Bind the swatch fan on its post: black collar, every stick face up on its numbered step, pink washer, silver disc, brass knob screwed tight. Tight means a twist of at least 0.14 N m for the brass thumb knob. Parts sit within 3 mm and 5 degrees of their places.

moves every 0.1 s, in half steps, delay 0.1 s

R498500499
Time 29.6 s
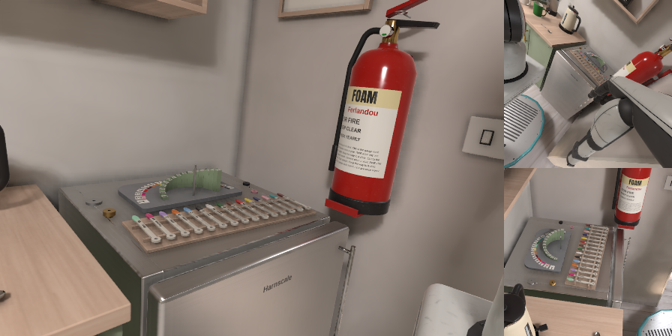C514 R633515362500600501416499554136t521485675i530648677m506649678r482650673l460647646e577418303

Ri499500500m500498500
Ri497500500m500473498r500485502l500497502
R497498501i494500500m501437479r501441491l502469509
Ri493500499m502423446r502416458l509424494
Rm503444439r503429424l510414454
Rm502477456r501468434l505446433
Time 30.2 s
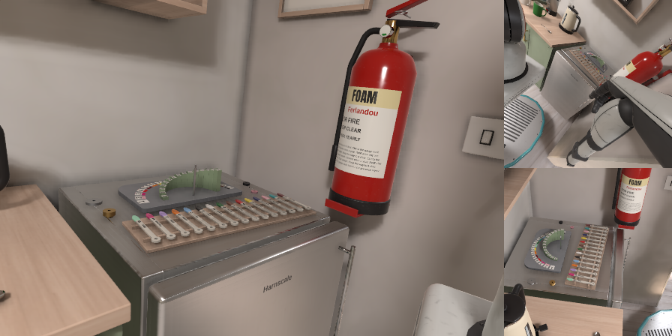C514 R633515362500600501416499554104t521484675i523646677m507573640r484573647l466589650e577418303

Rm501495483r501494465l502484452
Rm500498491l500501479
Ri499501500m500500494r501500497l501501493
R491502505494500499500t500506501i499496500l501501495
R481506509487500499500t500511501i500490500
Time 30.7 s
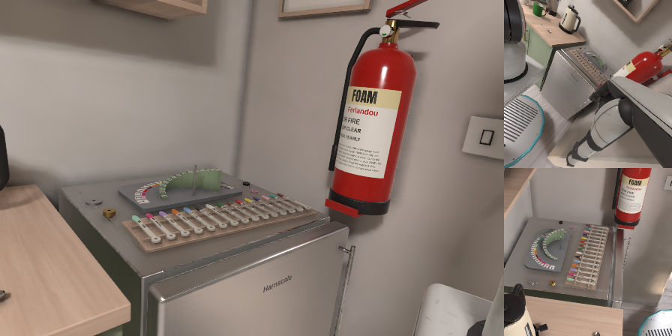C514 R633515362500600500416500554097t521484675i521644678m509562606r486557594l469555586e577418303

R466510517478502496500t500513501i500488500
R454512523470504493500t500513500i500489500
R447512528469506490500t500513500i500488500
R444510529471508486500t500513500i500488500
R443510531473508483500t500513500i500489500
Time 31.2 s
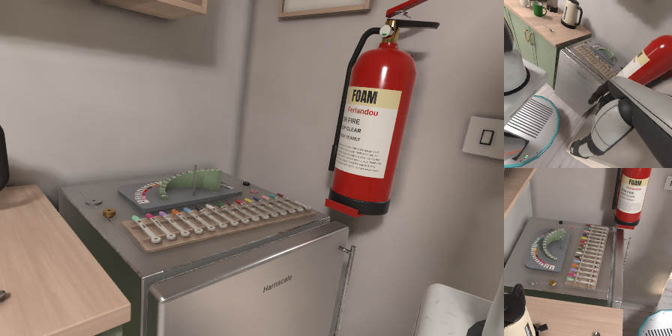C514 R622518366505597475419519555067t522505676i521624678m509562606r486557594l470555585e575418303

R443508533476508480500t500512500i500488495
R441506532479510479500t500510499i500488489
R438506533484512477500t500509493i501488481
R438506533491512478500t500510486i502489484
R435504534493510477500t500507486i502490490
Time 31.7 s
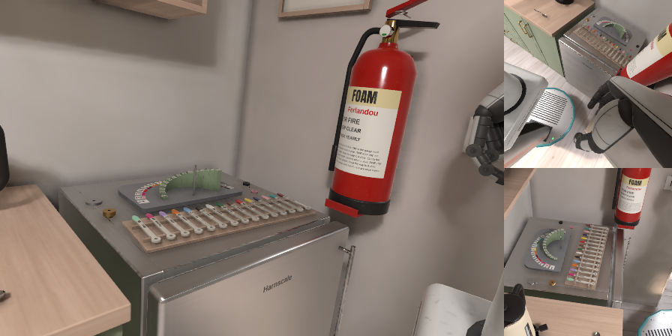C514 R607520374521586453431547555038t522523673i522603662m509562606r486557594l470555585e574418303

R434504533498510477500i501497497
R431504534502512477500t501506490i500497499
R428504535507512477500t502511493i500497500
R422504534510512478500t500503501i501496499m500500499r500500499l500500499
R418502532514510480500t501507500i502489496m500500496r500501497l501501497
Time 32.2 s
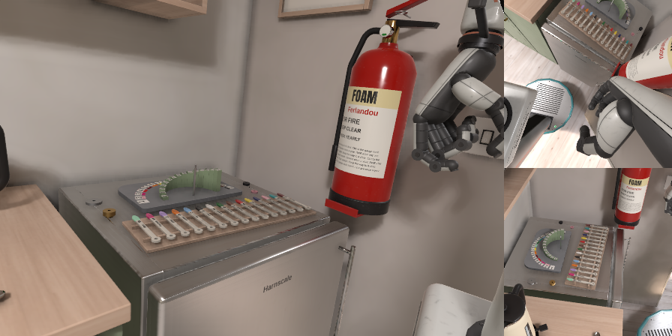C514 R589521383534578448450562560021t523536655i524595657m509562606r486557594l470555585e573418303

R415502531517510483500t500499499i500499500m501500500r500500501l501500500
R409500530519510487500t501500496m500500501
R405500528523510489500t501499498r500500502
R400498524526510492500t501503499
R396498519526508497500
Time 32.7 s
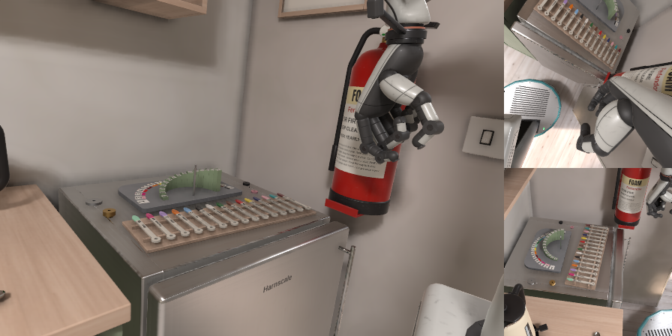C514 R565522391542580457466558574020t524537655i524594656m509562605r486557594l470555585e572418301

R389496514528508502500t500502500
R386496508528508506500
R380492501526506510500
R376492495527504513500
R370490485527504517500
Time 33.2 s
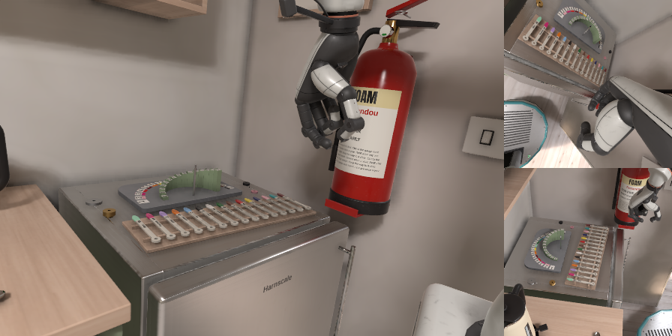C514 R534521395538589474471538588017t524539655i524594657m509562605r486557594l470555585e573418300

R368488475524502520500
R368484466521502525500
R364482456519500529500
R367482444516498532500
R375480437511498532500
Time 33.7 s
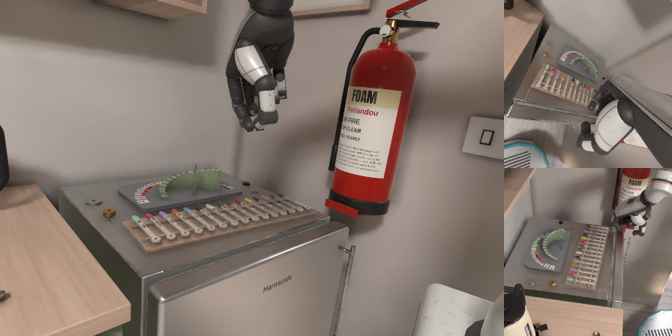C514 R496518387520598494468512594017t524539655i524594657m509562605r486557594l470555585e575418299

R394482439508498530500
R418484448504498524500
R455492468501498516500
R484496488
hold
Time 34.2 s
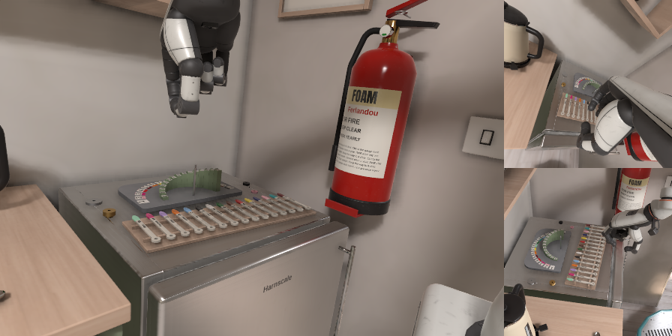C514 R473514374501600501465500594017t524539655i524594657m509562605r486557594l470555585e576418299

hold
hold
hold
hold
R504498502
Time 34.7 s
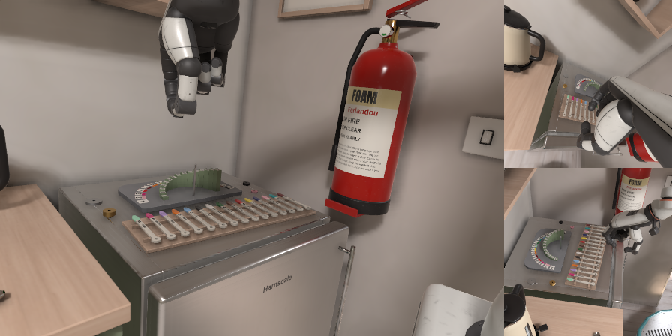C514 R473514374500600500465500594017t524539655i524594657m509562605r486557594l470555585e576418299

hold
hold
hold
B503498495
B511492482
B522485465
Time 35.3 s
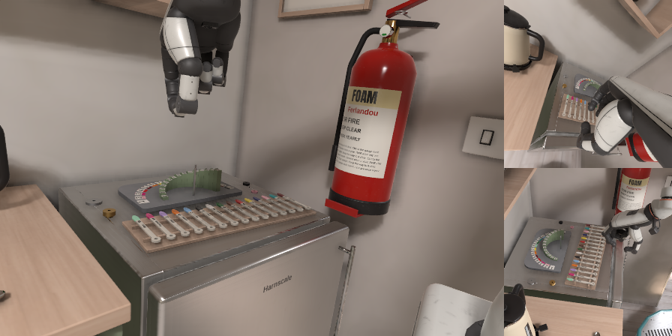C514 R474514376500600500466500594017t524539655i524594657m509562605r486557594l470555585e575418301

R501502507 B531478449
B535474441
B538472436
B537472437
B532476445
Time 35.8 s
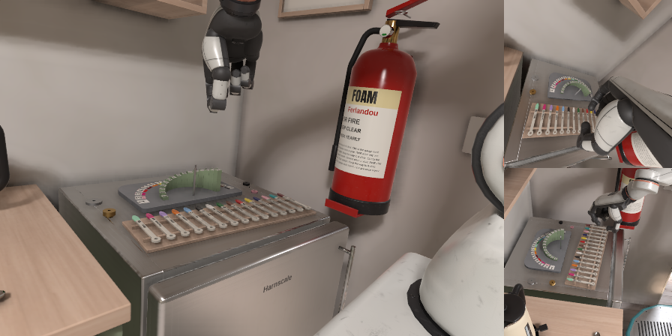C514 R486514419500600500486500599017t524539655i524594657m509562605r486557594l470555585e570418325

B524482458
B515490474
hold
hold
hold
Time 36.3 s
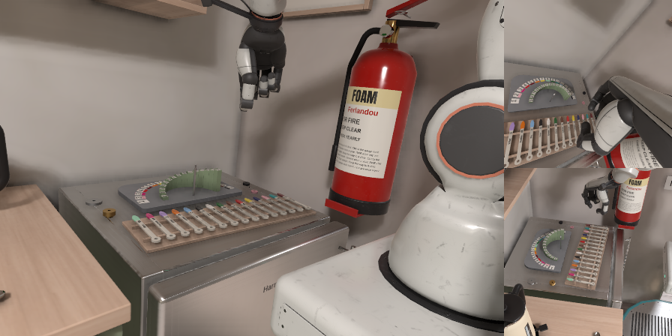C514 R497514439500600499496501600017t524539655i524594657m509562605r486557594l470555585e570418334

hold
hold
hold
hold
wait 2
R502498500e502510496
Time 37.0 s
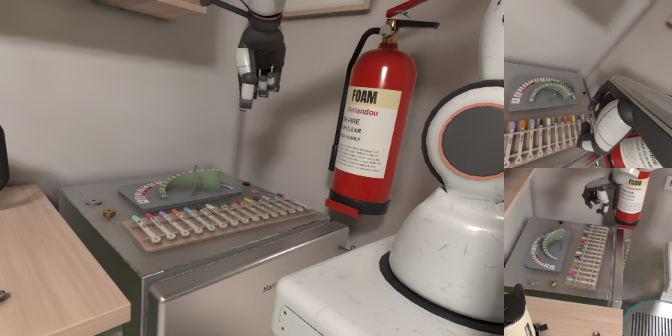C514 R496514439500600500496500600017t524539655i524594657m509562605r486557594l470555585e570418334

Re505520495
Re505526495
R500496500e505528495
Re505532495
Re507538495
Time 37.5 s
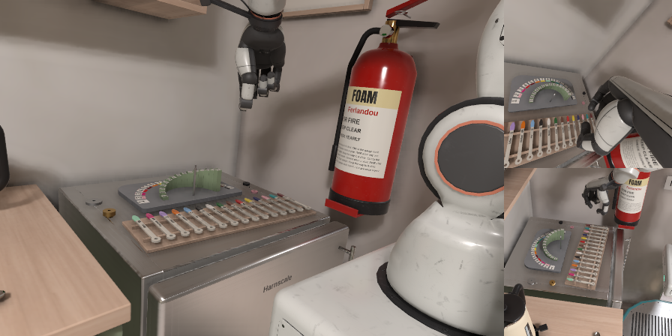C514 R496514439500600500496500600017t524539655i524594657m509562605r486557594l470555585e571425333

Re507540495
Re505542495
Re505542495
Re504542496
Re502542496
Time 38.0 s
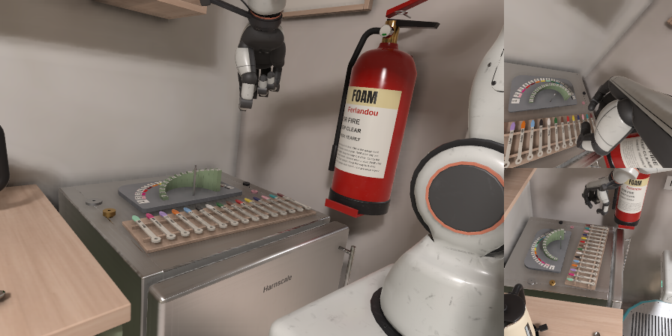C514 R496514439500600500496500600017t524539655i524594657m509562605r486557594l470555585e573436331

Re502542498
Re502540498
Re500538500
Re500532500
R502500500e500526500
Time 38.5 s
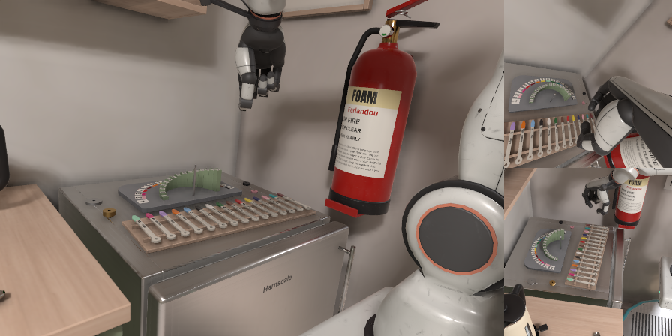C514 R496514439500600500496500600017t524539655i524594657m509562605r486557594l470555585e573446330

Re500522500
hold
Re500510502
hold
hold
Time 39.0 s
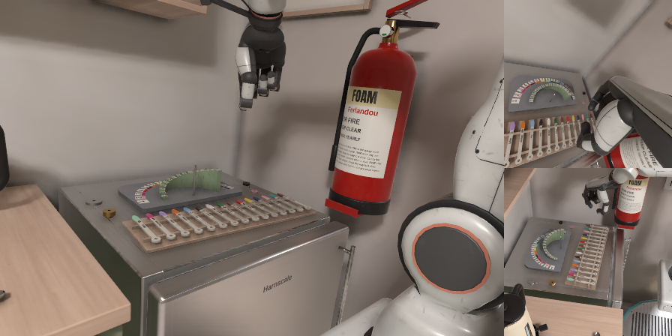C514 R497514439500600500496500600017t524539655i524594657m509562605r486557594l470555585e573450330

hold
hold
R503508510
R503518523500502500500
R505534545
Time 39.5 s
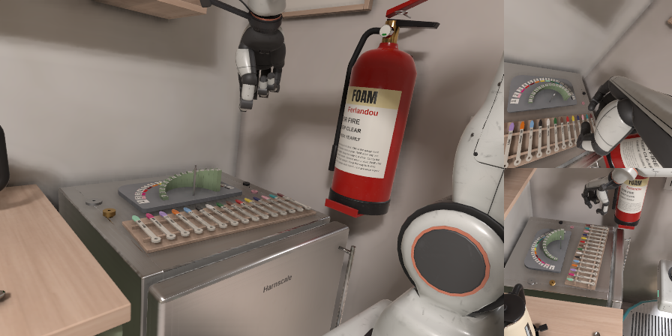C514 R497516441500600500497500600017t524539655i524594657m509562605r486557594l470555585e572450332

R506548565
R510564588500502500500
R512572600502504502500
R512578604502504502500
R514578606
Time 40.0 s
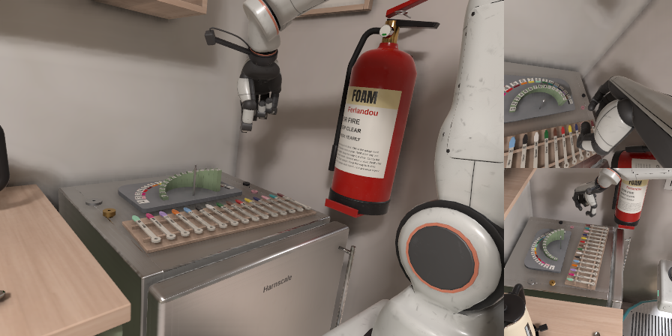C514 R499533465500600498499502600017t524539655i524594657m509562605r486557594l470555585e560450348

R512576606504504500500
R514578608
R512578608504504502500
R512576606506504503500
R514576606506504501500
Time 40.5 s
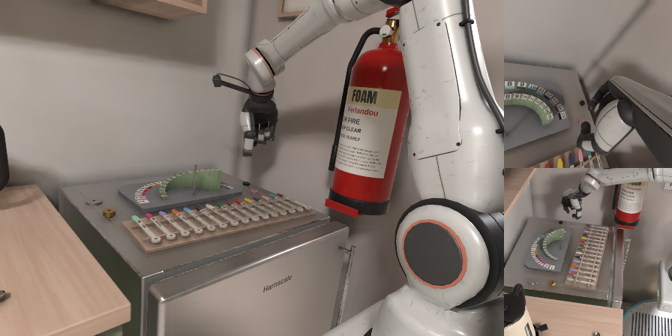C514 R501554494500600498501502600017t524539655i524594657m509562605r486557594l470555585e550459373

R514576604504504500500
R512568590504504502500
R508558571
R505542543506502501500
R502530516
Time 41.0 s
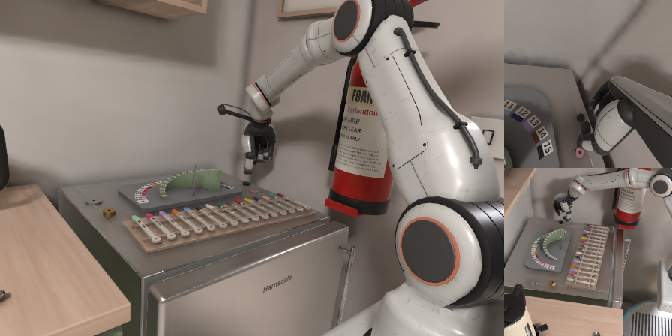C514 R504572515499600497504503600017t524539655i524594657m509562605r486557594l470555585e545473393

hold
R500502498
R500498498
hold
hold
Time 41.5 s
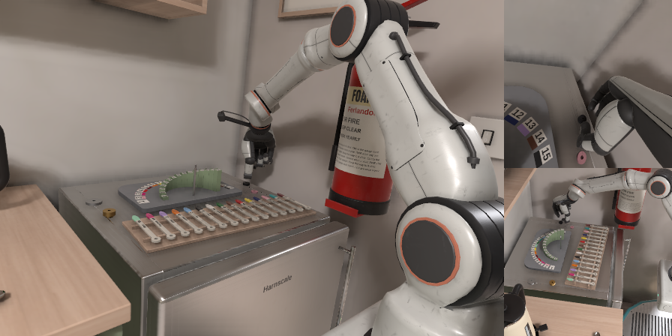C514 R504574516499600499504501600017t524539655i524594657m509562605r486557594l470555585e545473393

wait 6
R500496498
hold
hold
hold
R500508498
R500518500
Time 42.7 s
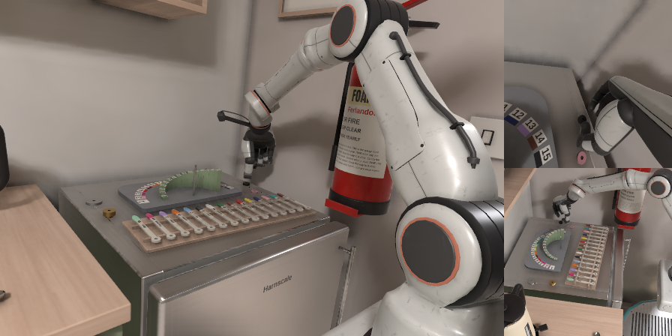C514 R503574516499600499504501600017t524539655i524594657m509562605r486557594l470555585e545473393

R502528500
R502530500
R500524498
R500514498
hold
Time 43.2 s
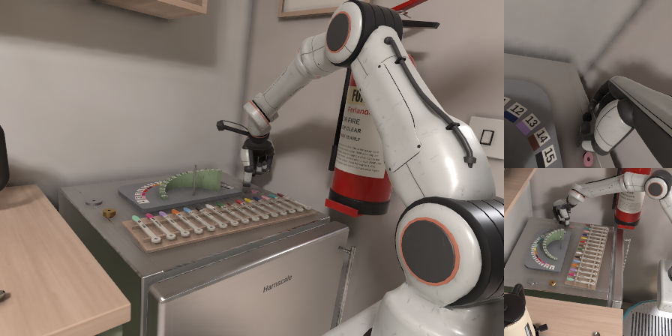C514 R503581516499600499504501600017t524539655i524594656m509562605r486557594l470555585e544475395

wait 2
Rt500504500i500495500
hold
Rt500504500
Rt500503500i500495500
hold
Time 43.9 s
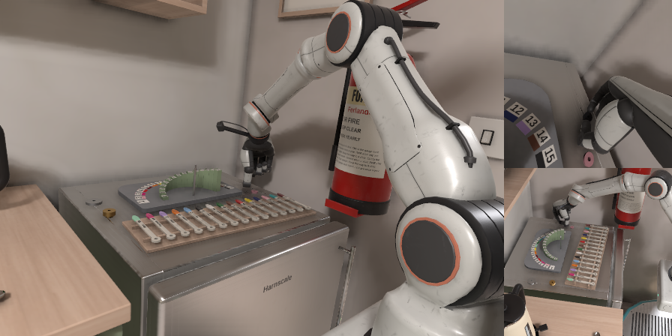C514 R504581516499600500504501600010t524544655i525589656m509562605r486557594l470555585e544475395

Rt500502500i500496501
Rt500503500i500496501
Rt500499500i500499500
Rt500501499i500498499m500500499r500500498l500500499
Rt501503497i501496497m500500495r500500496l500500496
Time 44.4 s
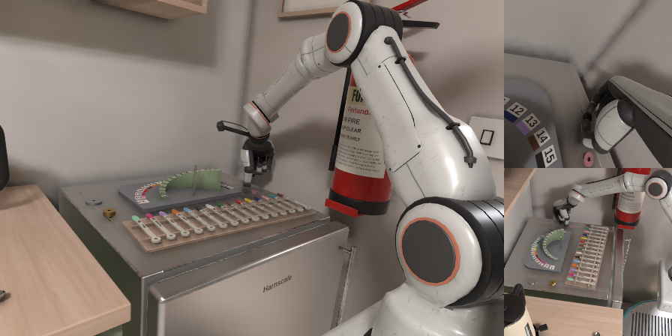C514 R504581516499600499504501600008t524544655i525586656m509562605r486557593l470555585e544475395

Rt501505498r500500496l501500496
Rt501506498i501494498m500500495r500500496l501501496
Rm500500496r500500496l501501496
Rm500500496r500500496
Rm500500496r500501496l501501497
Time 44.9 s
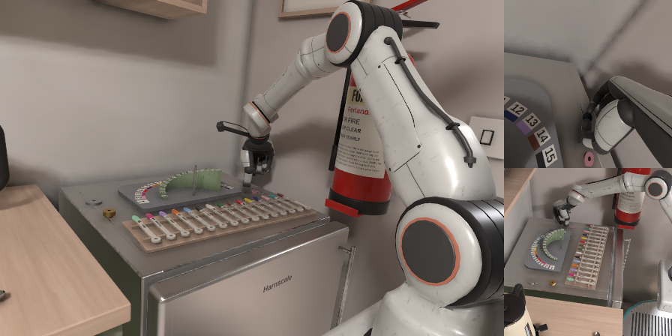C514 R503581516499600499504501600006t524546654i526584656m509562597r486557587l470556578e544475395

Rm500500496r500501496l500501497
R500494498m500500496r500501496l500501497
R500492498m500500496r499501496l500501497
R500490498
R502486500t501507498m500502498r499502498l500501498
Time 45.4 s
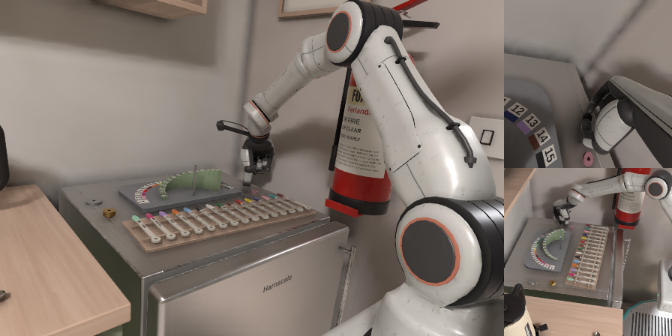C514 R503580516499600499504501600006t524545654i526583656m509562591r486558581l470558574e544475395

R502478500
R495466489502502500500
R483452474m500501499r500502499l500501499
R467444452500504500500
R454438432498506502500
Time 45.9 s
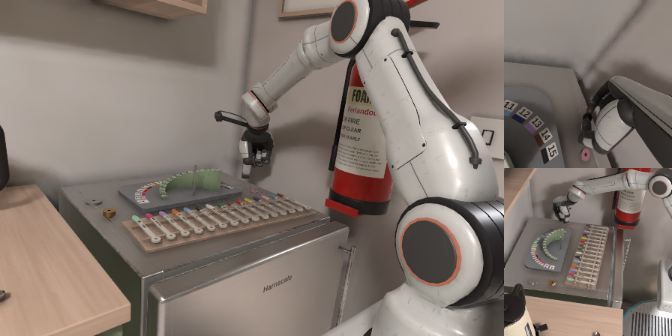C514 R500570511499600500506500600007t524546655i526584656m509564589r486561580l469560572e544470389

R443436419500506502500
R440432414500506500500
R438438410498506500500
R434446408496506500500
R435462406496506500500
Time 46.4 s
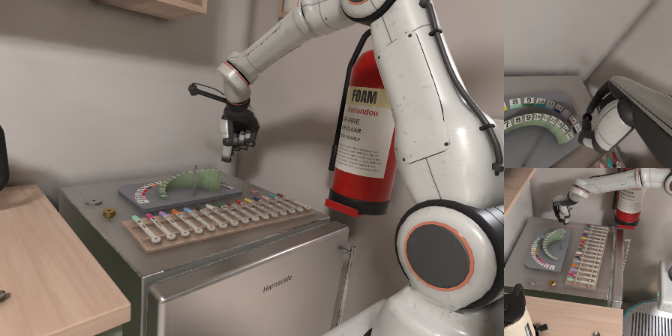C514 R484554488498600501512499599007t524546655i526584656m509564589r486561579l469560572e543460372

R431476403498506502500
R438492410498506502500
R447500423496506500500
R464508447496504500500
R479516469
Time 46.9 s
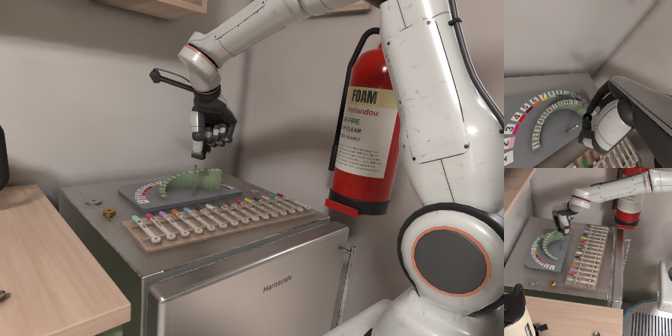C514 R468552467497600501518500598007t524546655i526584656m509564589r486561579l469560572e541458363

R495516487
R500508496
hold
hold
hold
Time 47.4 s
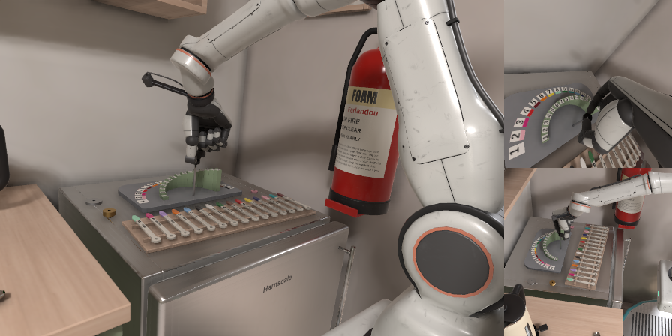C514 R467554465497600500518501598007t524546655i526584656m509564589r486561579l469560572e540458364

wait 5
R502500498
R500504498
R500506500500500502500
R504506500
R506502501
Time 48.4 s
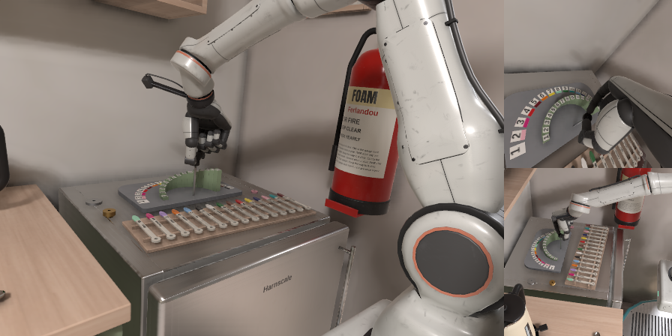C514 R467555465496600499518501598007t524546655i526584656m509564589r486561579l469560572e540458364

R502502500
R500504498
R500506498
R502506498
R502506498
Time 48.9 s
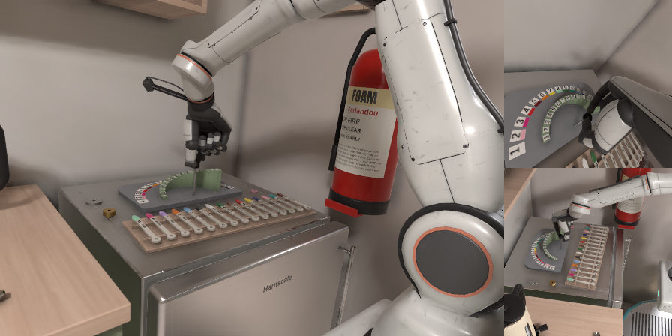C514 R467557465496600499518501598007t524546655i525584656m509564589r486561579l469560572e539458364

R502506498
hold
hold
hold
R502508500
R502518500
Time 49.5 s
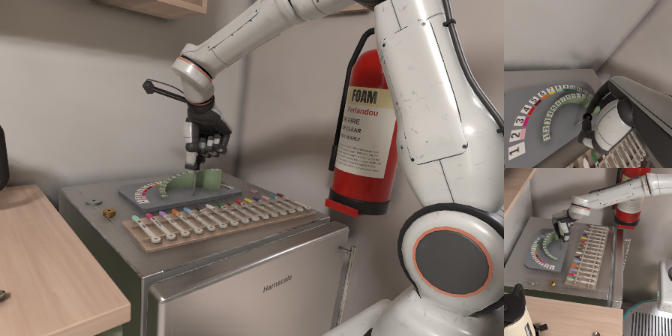C514 R467558465496600499518501598007t524546655i525584656m509564589r486561579l469560572e539459365

R502526498
R502528498
R502530500502500500500
R502532500
R502530498
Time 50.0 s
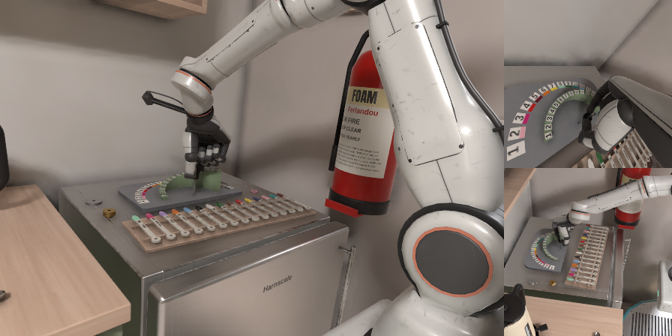C514 R467566465496600500518501598007t524546655i525584656m509564589r486561579l469560572e537460367

R502530498
R502530500
R502530500
R502526498
R502522498
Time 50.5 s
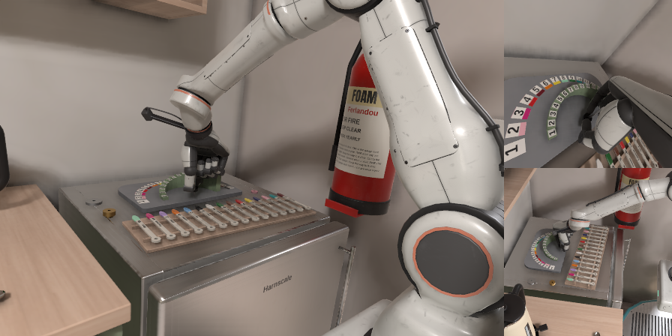C514 R467575465496600500518501598007t524546655i525584656m509564589r486561579l469560572e535462369

R502512500t502507497i500496499
hold
hold
R502498500
hold
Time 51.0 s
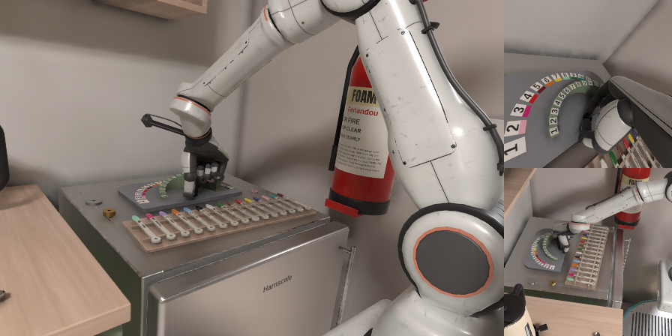C514 R467577465496600500518500598007t524546655i525584656m509564589r486561579l469560572e534462369

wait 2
Rt501504498i500497499
Rt500501500i500499500
R502500500t500499500i500501500
Rt500498500i500502500
Rt500498500i500503500
Rt500497500
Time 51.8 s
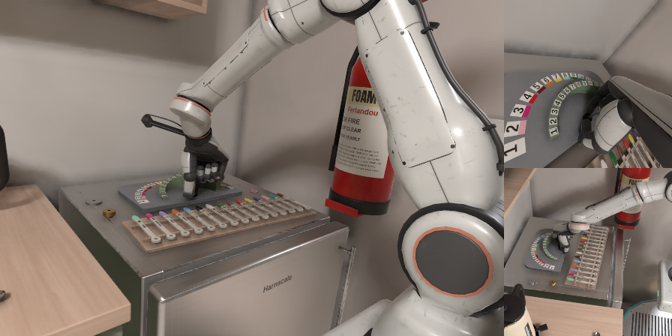C514 R467577466496600500518500598009t524544655i525586656m509564589r486561579l469560572e534462369

Rt500496500i499507500m500499505r500498503l501498503
Rt501498500i499507500m500498510r500499505l500498505
Ri499507500m500497511r500496507l501497508
Ri499507500m500499510r500498508l500499505
Rm500499505r500500505l500500504
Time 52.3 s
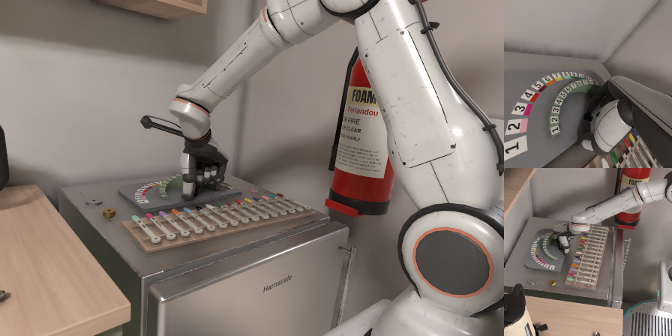C514 R467578465497600500518500598012t525542654i525590656m509561601r486557587l469556579e534462369

Ri499506501m500500503r500501505l501500502
Ri499506501m500500502r500500503l501500502
Rt499500500m500501502r500500503l501500502
R505492505r500499502l500500502
hold
Ri498506502l500499501
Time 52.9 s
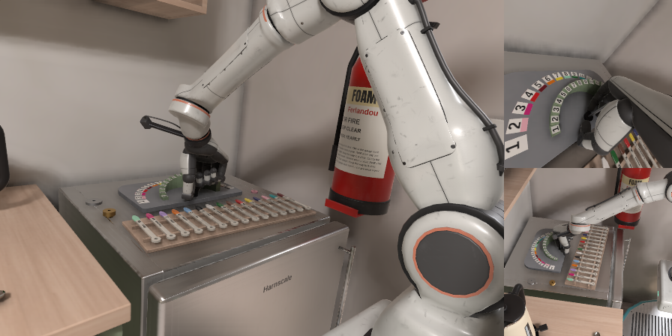C514 R467578465497600501517500598013t524542654i525591656m509562605r486557593l469557583e534462369

R503492506l501499501
R503488506
R503480506t501500500i499506501
R503464506l500500501
R504444504
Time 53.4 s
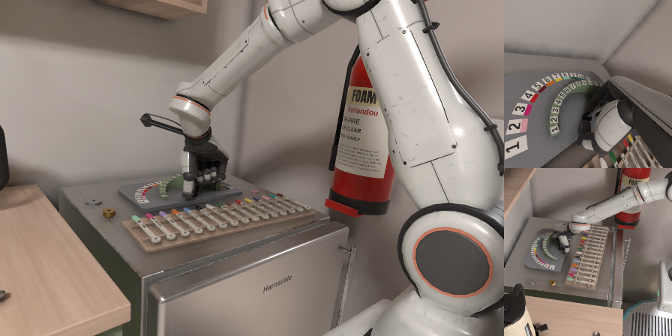C514 R467574465497600501518500598015t524542654i524594657m509562605r486557594l470556584e535462368

R504428504i499503500
R504420500i501496499
R502420498i501495499
R502422498i501495499
R502436498
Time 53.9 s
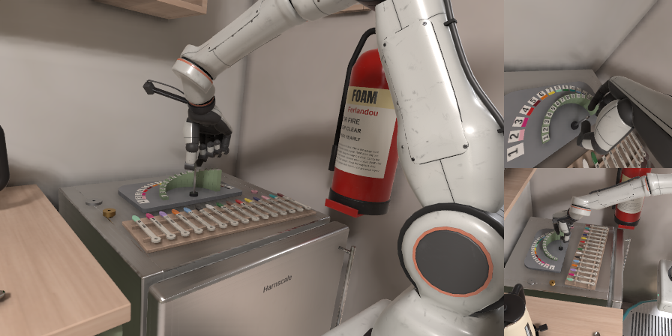C514 R468554466496600501518500598014t525542654i525593657m509562605r486557594l469556585e540458363

R502456498
R502474500
R502488500
hold
hold
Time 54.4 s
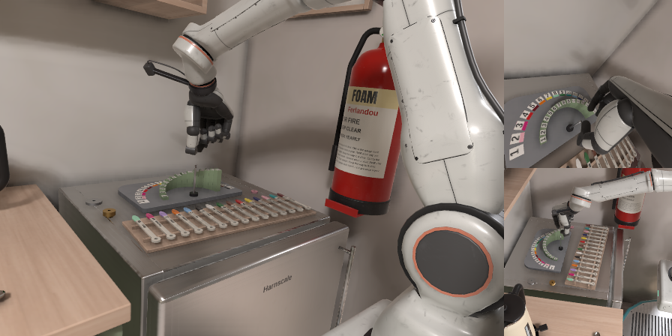C514 R468548466496600500517500598014t525542654i525592656m509562605r486557594l469556585e541457362

hold
Rt500497504i499504506m500500504
Rt500485515i499519517m498503524
Rt500464522i502538521m497530557
Rt500456517i508547513m498561565
Rt499462506i508530504m500574545
Rt497478499i507513499m502558515
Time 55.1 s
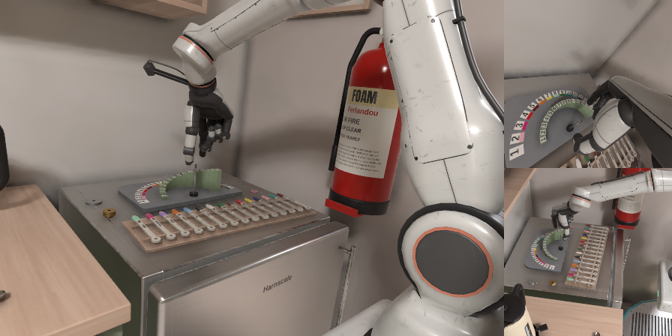C514 R468548466496600500517501598099t525501677i529639679m506604672r486557594l469556585e541457362

Rt497490498i503506499m503531501
Rt498495499i502505499m502513499
hold
hold
R507498491500506500500t500506501i500496501m500498500
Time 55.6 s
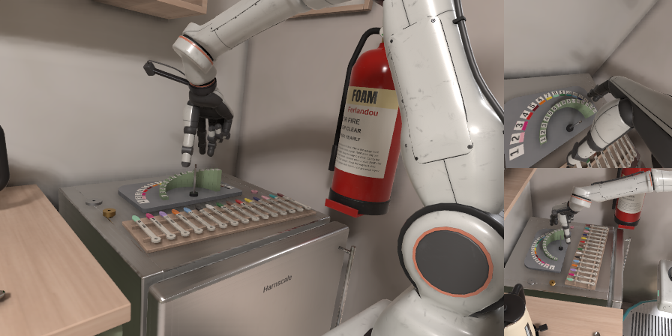C514 R468548466496600500517500598136t521484675i534649677m509649678r486557594l469556585e541457362

R514498480500512500500t500511501i500491501m500493500
R525496461500522498500t500513501i500488501m500488500
R539498442500534498500t500513500i500489500m500488500
R551504421498548498500t500512500i500489500m500488500
R561516408498558498500t499512500i500490500m500488500
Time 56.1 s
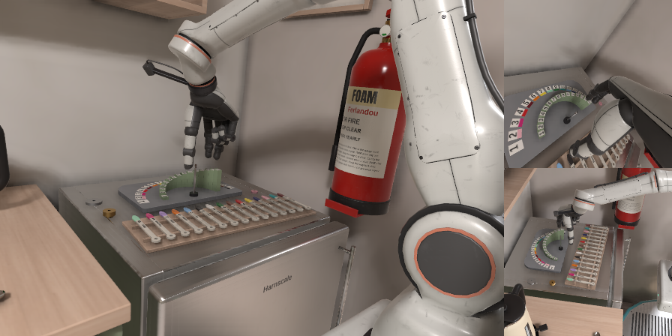C514 R474548456497600501537500593112t522501677i534634678m509636678r486557594l469556585e544455356

R561542408496558496500t500514500i500489500m500488500
R556568416496552496500t500513500i500490500m500488500
R546576433495542495500t500511500i500490500m500488500
R536568450495530495500t500509500i500489500m500488500
R521548474496516496500t500509500i500489500m500488500
